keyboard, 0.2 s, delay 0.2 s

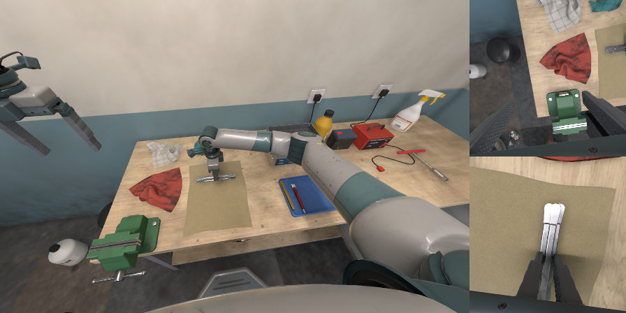R -94 656 454, 0 100 1, -14 -1 99, 20. L -472 320 317, 0 100 0, 99 0 14, 128. Base. Head -8 48. Camera 1580, 0 75 67, 100 0 0

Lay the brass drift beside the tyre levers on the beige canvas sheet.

R> r7
